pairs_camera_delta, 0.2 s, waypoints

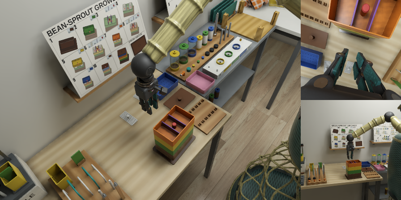R -3 26 991, 10 63 77, -66 62 -42, 26. Base. Camera 1767, -8 -63 -77

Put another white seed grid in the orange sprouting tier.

position x=-31 y=+7 z=+38 rotation rx=+0.1 ry=-0.4 rz=+0.3
